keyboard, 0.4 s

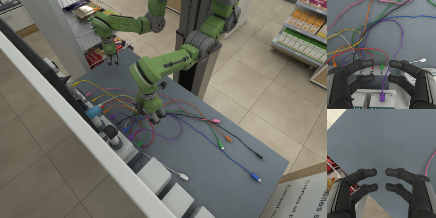R -291 749 784, 0 100 0, 21 0 -98, 15, tips 19 -16 130, 18 16 130, -18 16 131, -18 -16 131. L -51 628 352, 0 100 0, 74 1 -68, 28, tips 18 22 131, 18 -22 130, -18 -22 131, -18 22 131. Base. Camera 821, 0 85 52, 100 -1 0

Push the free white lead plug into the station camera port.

R> d1 r1 s1 x1 L> d1 s1 x1 B -23 60 -0.1
